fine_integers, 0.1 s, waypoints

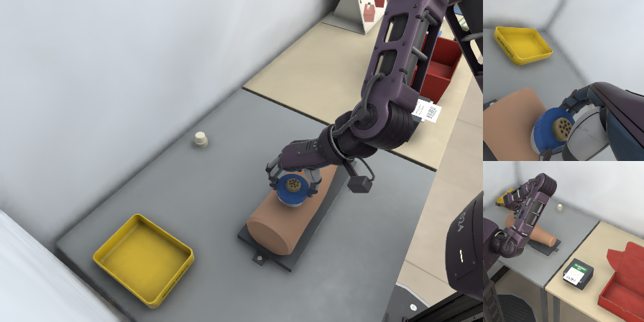R 394 -1 916, 0 0 -100, 99 12 0, 51, tips 14 6 104, 20 69 105, 5 70 105, -8 33 51, -17 33 46. Camera 338 332 1368, 28 -59 -76, -90 -43 0
39351,-54,91562,20851,23484,-67,5096,1444,579,10444,1978,6910,10519,503,6961,10486,-780,3336,5098,-1730,3317,4624

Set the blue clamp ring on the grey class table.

39389,-160,91594,14335,28001,-75,3596,1233,2328,10260,1891,5988,10425,501,6069,10303,-782,3337,4937,-1738,3317,4499
